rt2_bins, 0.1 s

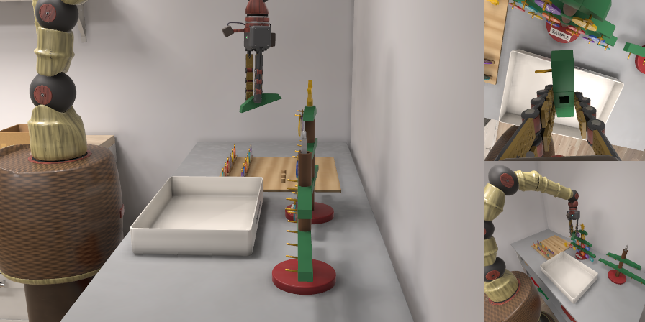R 610 -148 1197, -5 -5 -100, 16 -99 5, 27. Base. Camera 472 -1615 1410, 6 96 -26, 100 -7 -3

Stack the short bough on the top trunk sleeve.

0 129 118 130 127 130 142 217 128 128 128
